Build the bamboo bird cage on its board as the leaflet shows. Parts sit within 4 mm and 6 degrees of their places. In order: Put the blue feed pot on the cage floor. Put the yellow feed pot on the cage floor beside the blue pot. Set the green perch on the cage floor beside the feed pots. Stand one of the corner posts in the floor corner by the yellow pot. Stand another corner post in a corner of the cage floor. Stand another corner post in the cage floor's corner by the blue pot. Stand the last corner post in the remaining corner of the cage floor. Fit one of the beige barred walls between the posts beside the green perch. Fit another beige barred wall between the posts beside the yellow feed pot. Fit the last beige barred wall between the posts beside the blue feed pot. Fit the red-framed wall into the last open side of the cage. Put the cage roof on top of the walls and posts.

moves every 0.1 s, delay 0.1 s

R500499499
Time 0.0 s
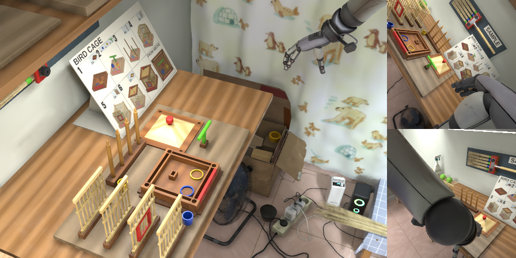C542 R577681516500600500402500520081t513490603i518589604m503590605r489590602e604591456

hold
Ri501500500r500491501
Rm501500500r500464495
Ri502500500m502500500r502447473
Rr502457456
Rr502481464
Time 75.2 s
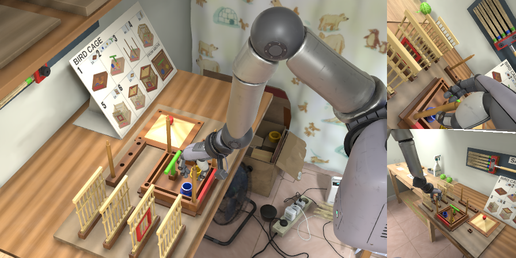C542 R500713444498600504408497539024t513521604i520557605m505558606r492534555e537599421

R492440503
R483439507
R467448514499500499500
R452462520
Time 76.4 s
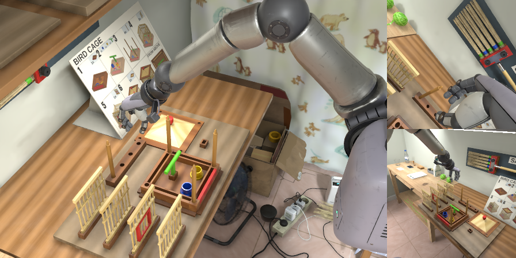C542 R461688461500600501408500539024t513521604i520557605m505558606r492534555e538598432

R451538521
R464552515
R479560508
R490561503
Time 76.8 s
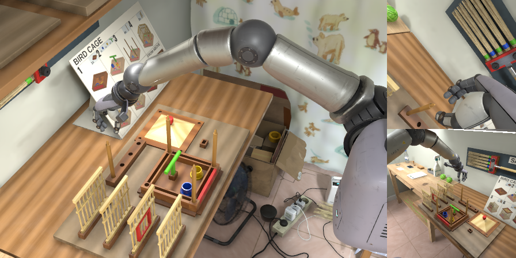C542 R444698468501600500408501539024t513521604i520557605m505558606r492534555e528617439

R497551500
R500538499
R501522498
hold
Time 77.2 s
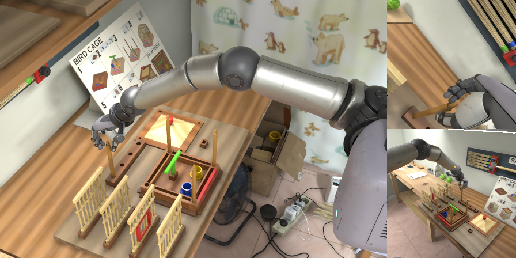C542 R442715469501600500408501539024t513521604i520557605m505558606r492534555e524632441

hold
hold
hold
hold
hold
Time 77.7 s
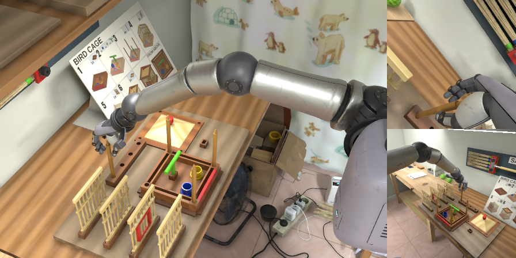C542 R442718469500600500408500539024t513521604i520557605m505558606r492534555e523634441

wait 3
Rt500505500i500495500m500494500
hold
Ri500494500m500494500
Rt500504501i500494500m500494500
Rt500503501i500494500m500494500
